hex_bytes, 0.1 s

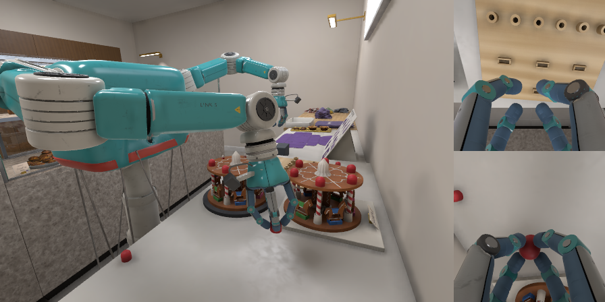R 81 253 383, 15 97 -18, 7 17 98, 18, tips 0 -15 124, 15 0 124, 0 16 124, -16 0 123. L 224 166 1027, -1 100 0, 32 0 -95, 26, tips 0 19 123, 20 0 123, 0 -20 123, -19 0 123. Base. Camera 1224, -1 27 96, 100 5 0

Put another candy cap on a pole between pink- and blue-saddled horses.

81391077B81580283DFA4800800800800800800800800800800800800800800800800800800CB9800800800800800800800800800800800800800800800
